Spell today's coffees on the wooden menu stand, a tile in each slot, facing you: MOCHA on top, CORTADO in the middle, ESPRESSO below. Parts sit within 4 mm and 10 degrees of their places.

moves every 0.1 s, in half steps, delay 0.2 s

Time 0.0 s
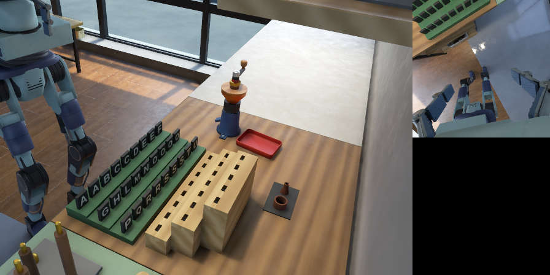C535 R379588474500600499439499421138e342482546

hold
B502498501
B508494504
B516489507
B524484511
B531479514
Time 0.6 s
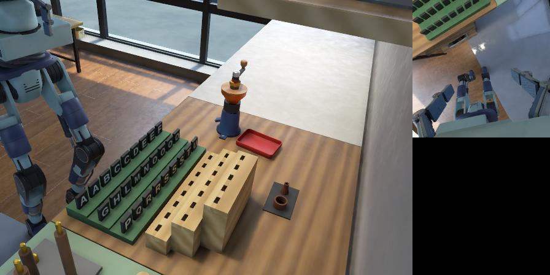C535 R381588470500600499440499420138e343482542

B537474517
B543470519
B547468521
B550466522
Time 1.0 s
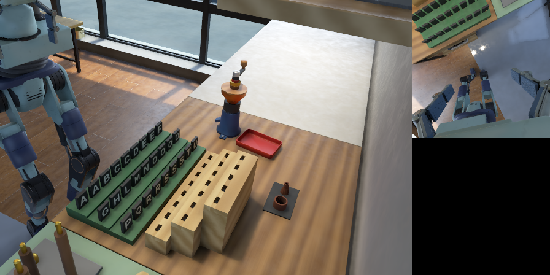C535 R391588456500600499444499417138e350482525

B550466523
B551466523
B550466523
B548467522
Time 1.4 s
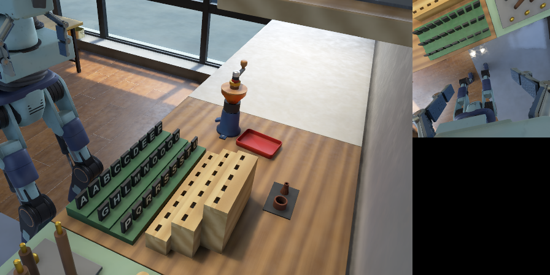C535 R409588432500600499451499413138e361482501

B544470520
B539473518
B534477516
B527482512
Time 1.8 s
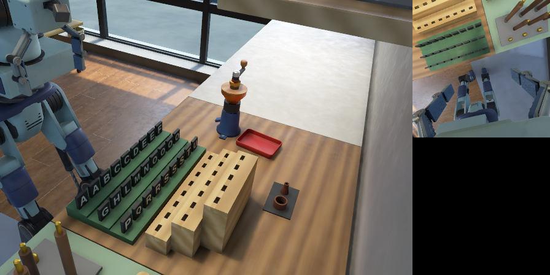C535 R422588417500600499456499410138e373482480

B520486509
B512491505
hold
hold
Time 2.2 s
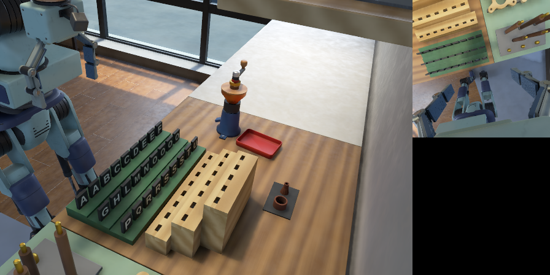C535 R430589409500600500458500409138e379482471

R501500503500502500460 B500500500
R505510503500510500460
R513524506500522500460
R521544517500538500460
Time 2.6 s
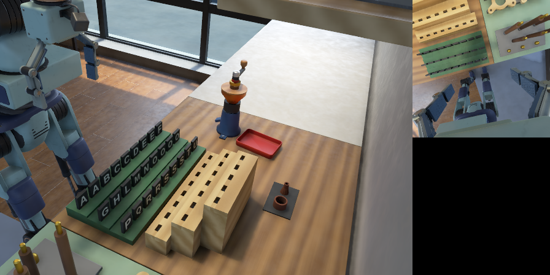C535 R431589409500600499455500411129e379482471

R529560523500552500460
R534568526500560500460
R539572528500562500460
R541572529500562500460
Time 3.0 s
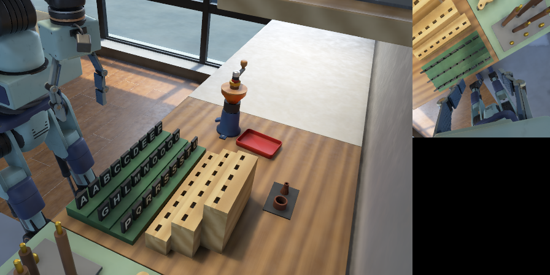C535 R438603414500600500423500437066e386484467

R541572529500562500463
R539572528498562499500
R539572528498562499500
R539572528501562498500
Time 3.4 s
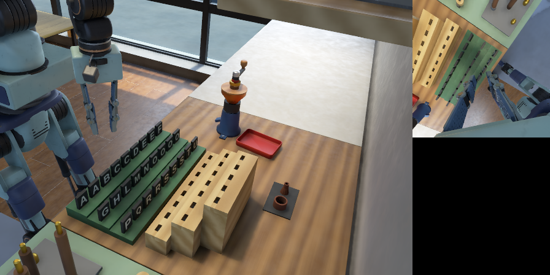C535 R447619421499600500402499478022e399488463

R539572528501562498500
R538572528498560499500
R535572524498556499500
R525570517498544499500
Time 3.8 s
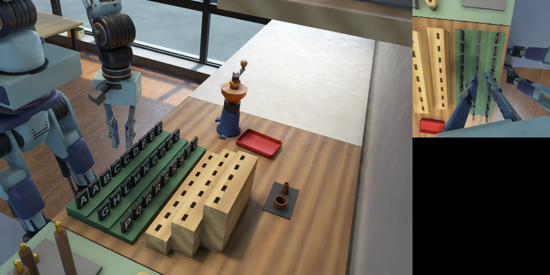C535 R455635427499600500403499524022e414495462

R513564511501530498500
R506546505501516498500
R502530501
R500514500
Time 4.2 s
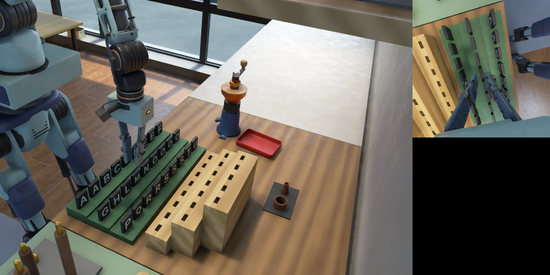C535 R458647429499600500409499542022e425502460

hold
hold
R501518503
R501538503
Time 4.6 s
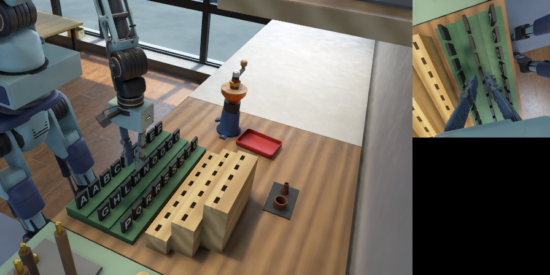C535 R458649429500600500409500542022e426503459

R501552503
R499552502
R499538502
R499520502500500500478
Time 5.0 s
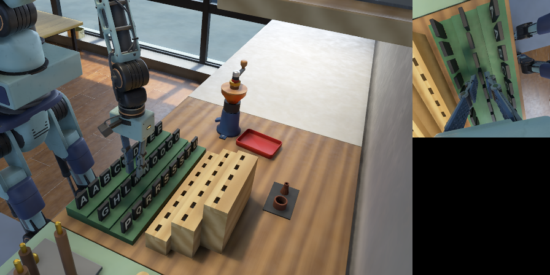C535 R458659429499600500409499542022e431510455

R500508500
R500506500
hold
hold
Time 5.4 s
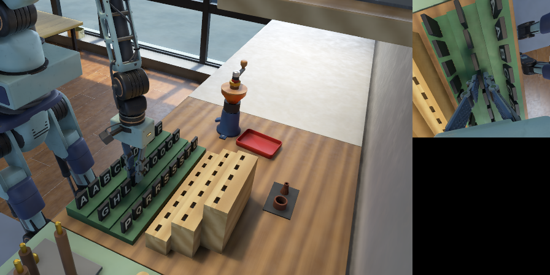C535 R458662429500600500409500542009e433512454

hold
hold
R500488500
R500470500500496500500
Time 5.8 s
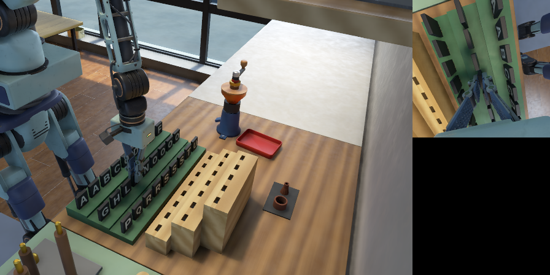C535 R458662429500600500409500542008e433512454

R511444501500482500500
R525422499500462500500
R547412499500432500500
R570406499500408500500
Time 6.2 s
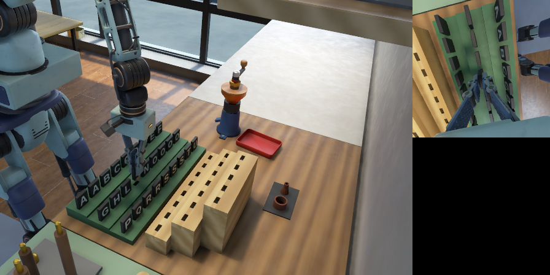C535 R461651429500600500404500529008e427505458

R583406499500396500500
R590408498500394500500
R593410497503394499500
R595416498503392499500
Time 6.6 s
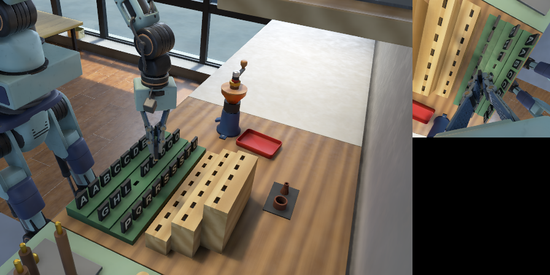C535 R478630429500600499410499456008e421500459

R595438498501392498500
R594462500501392498500
R592484499501392498500
R592498499501392498500
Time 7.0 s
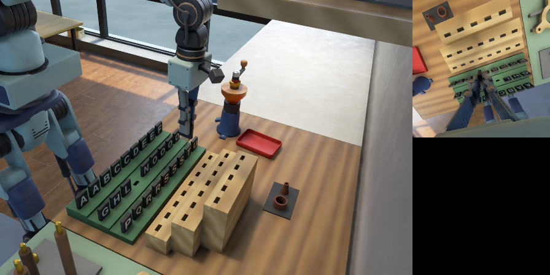C535 R498616428500600500470500405008e425504454

R594502500501392498500
R592502499501392498500
R586502498501394498500
R579502499500398496500
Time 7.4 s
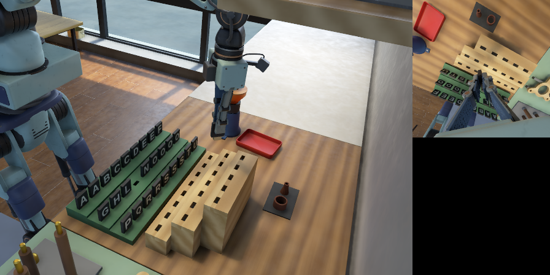C535 R518615428499600500549501413008e437519447

R556502499500422496500
R534504499499448497500
R518504500501474498500
R506506501
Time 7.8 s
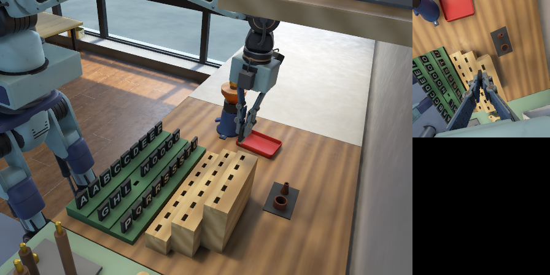C535 R530616427500600500590500457008e445534446

hold
R500500500498500499500
hold
hold
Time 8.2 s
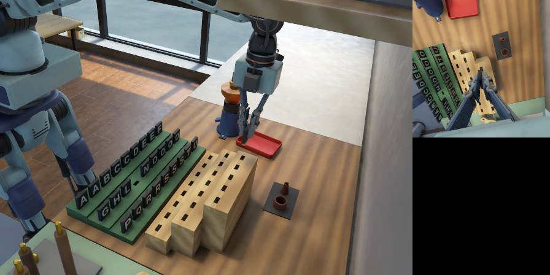C535 R531616427500600500591500458008e446535446

R500516500
R500534500
R500548500
R500550500
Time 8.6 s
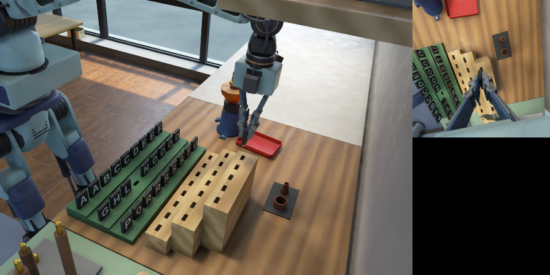C535 R531620427500600500591500458008e446536445

R500546500
R500534500
R501522498
R500516500
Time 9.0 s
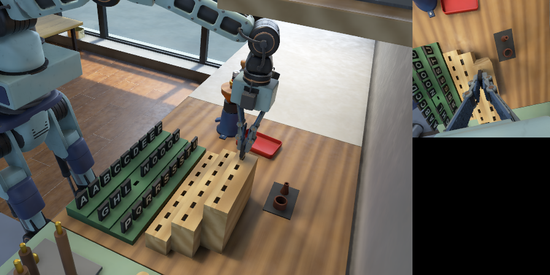C535 R531630427500600500591500458008e447539445

R500510500
hold
hold
R500506500502500501514
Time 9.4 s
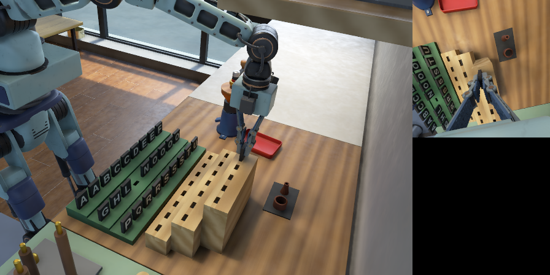C535 R531631427500600500591499458008e447540445

hold
R500502500
hold
R500486500
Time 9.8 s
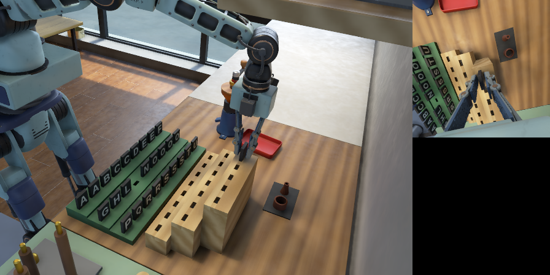C535 R531632427500600500591500458022e448540444

R500468500
R499452502
R496448503
R485462513
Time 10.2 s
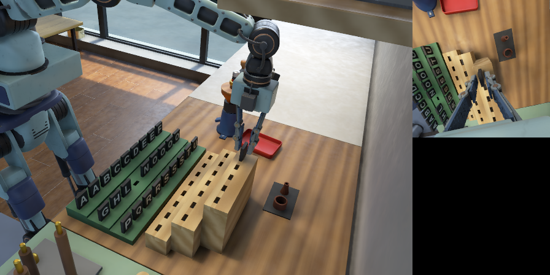C535 R531626427500600500591500458022e447537445

R466490528
R446514545
R429530558
R418538566
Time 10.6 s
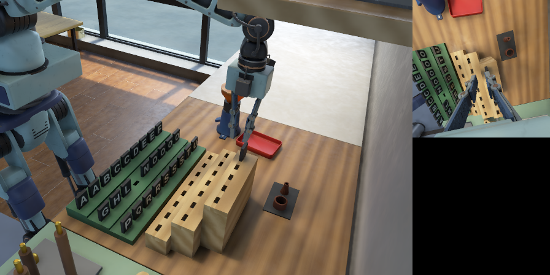C535 R524623433500600500591500458022e441526446

R414542569
R413544571
R413544571501502503500
R413544571
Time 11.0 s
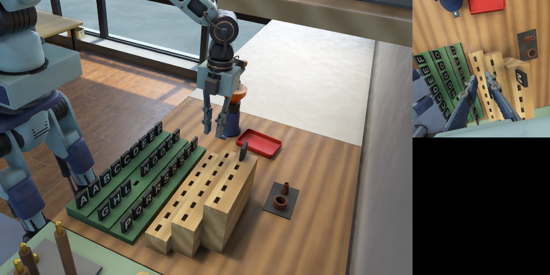C535 R506632448501600500591499458022e433513450

R413544571
R418542566
R422544562
R438542549
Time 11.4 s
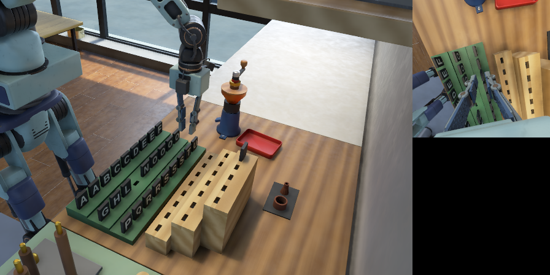C535 R488641464501600500591499457022e429507457

R458540535
R478534518
R490524506
R497514501500500500500
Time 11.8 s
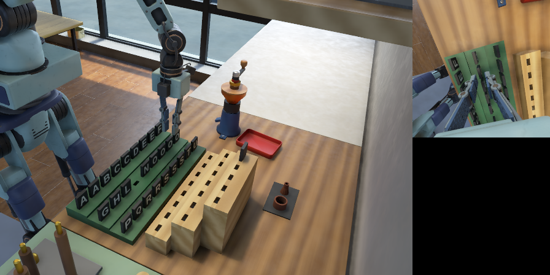C535 R479650472500600500591500458022e431507461

hold
hold
hold
R503514499
R504530500
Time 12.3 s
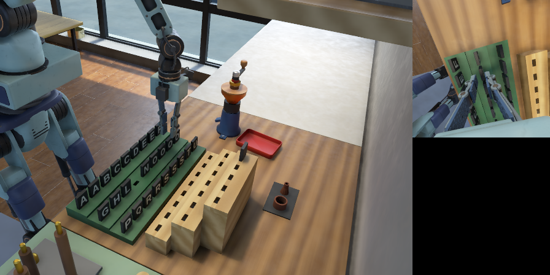C535 R478652472500600500591500458022e432508462

R504542502
R501542503
R500532500
R500516500500500500478
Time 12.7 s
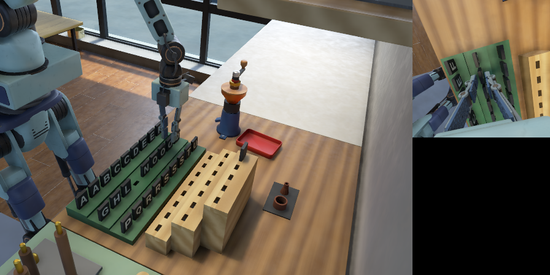C535 R479659472500600500591500458022e437513462

R500506500
R500504500
hold
hold
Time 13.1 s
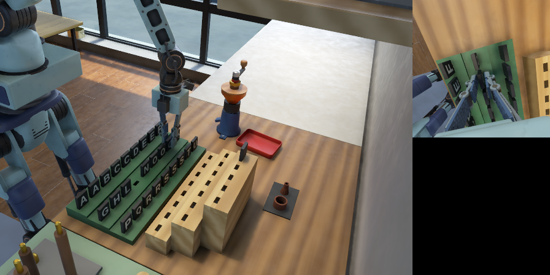C535 R479662472500600501591500458010e438515462

hold
hold
R500488500
R501470498500504500500
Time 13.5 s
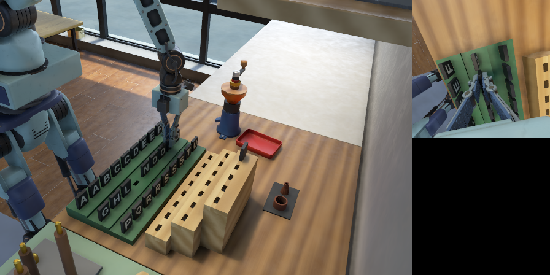C535 R479662472500600500591500458008e438515462

R508444493500518500500
R518422482500538500500
R531410464500568500500
R545408449499592502500
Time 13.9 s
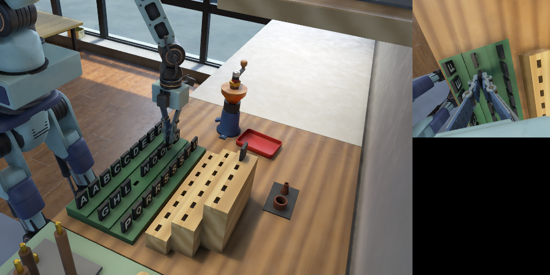C535 R480653471501600500586500449008e432508462

R557404439499604502500
R562406435499606502500
R561410432500606500500
R564416429500606500500
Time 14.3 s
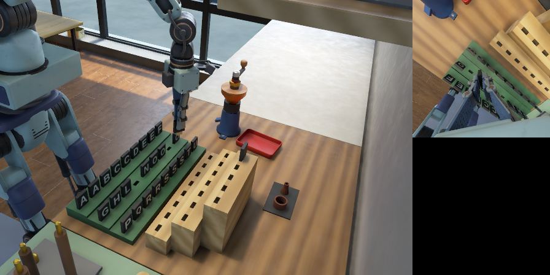C535 R490632459500600500534500406008e426502464

R564436429498606499500
R563460431497608501500
R561484430497608501500
R561498430498606499500
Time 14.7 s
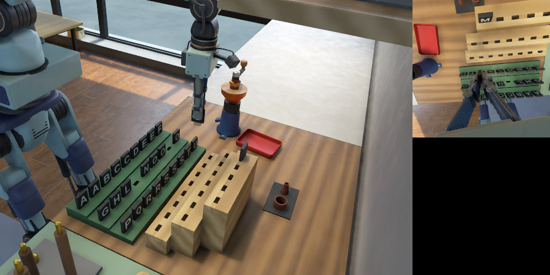C535 R503616444500600500455500411008e430506464

R561502430498606499500
R563502431498608499500
R559502435498606499500
R552502441498602499500
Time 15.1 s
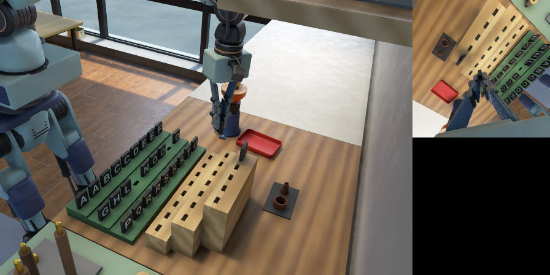C535 R516615429499600500405499470008e442519461

R539504457499578497500
R524506474499552497500
R512504488498528499500
R504504497
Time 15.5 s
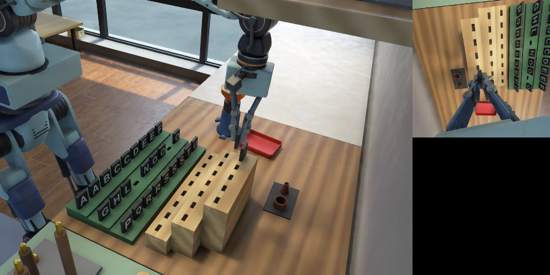C535 R526616417500600500408499538008e449533456

hold
hold
hold
hold
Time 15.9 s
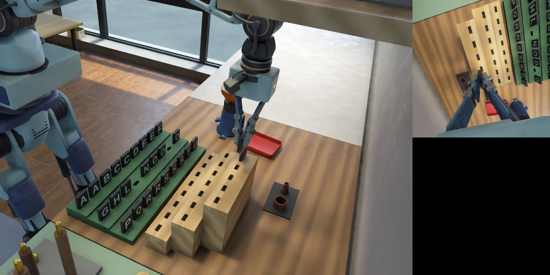C535 R527616417500600500409500542008e449534456

R498518499
R496536498
R498550499
R498552499
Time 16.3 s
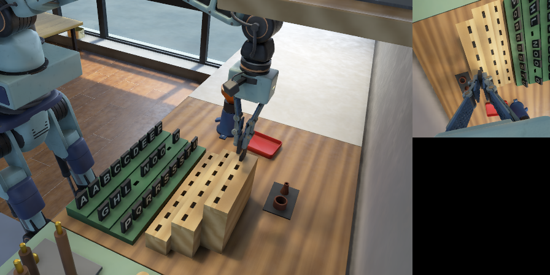C535 R526620417499600500409500542008e450535456

R498546499
R500534500
R500526500
R500518500
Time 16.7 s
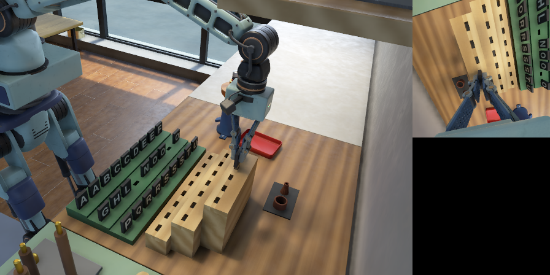C535 R526630417499600500409500542008e451538456

R500508500
hold
hold
R500508500500500500514
hold
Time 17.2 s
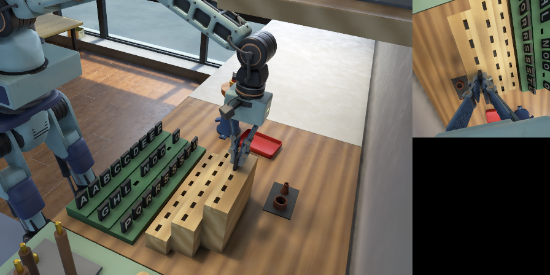C535 R526631417500600500409500542008e451539456

hold
hold
R500492500
R501484498
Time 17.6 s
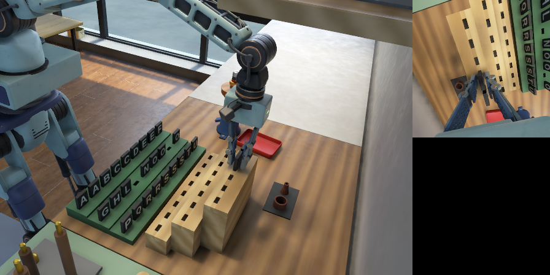C535 R526632417500600500409500542022e451539456

R500470500
R500454500
R492452503
R479464507
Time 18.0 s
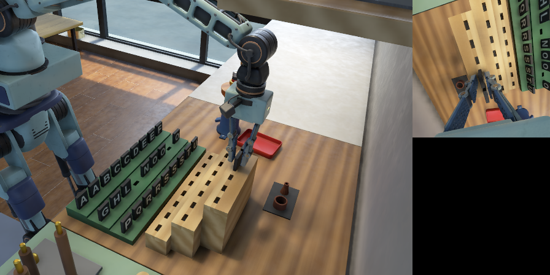C535 R526628417500600500409500542022e450536456

R456482516
R427500526
R404518537
R390530541
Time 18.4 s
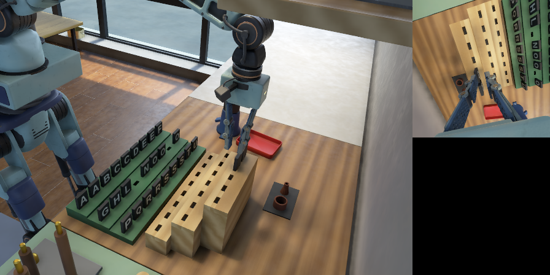C535 R519621419500600499409500542022e444523461

R383538542
R382542544
R384544545
R382544544
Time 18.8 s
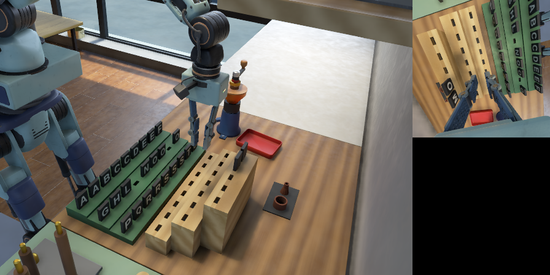C535 R496628428501600499409501542022e432507468

R383544542
R382544544
R388542541501502503500
R394542539
